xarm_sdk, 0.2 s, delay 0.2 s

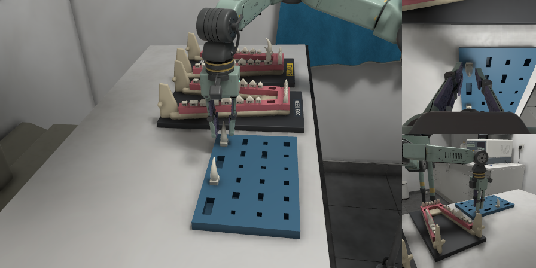R 698 166 68, -1 0 -100, -100 4 1, 27. Camera 599 960 538, 16 -84 -52, -99 -15 -7
arm.set_servo_cartesian([697.5, 165.8, 67.9, 179.6, 0.0, -92.2])
arm.set_gripper_position(189)

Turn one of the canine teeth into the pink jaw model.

arm.set_servo_cartesian([696.9, 166.1, 41.1, 179.9, 0.1, -92.2])
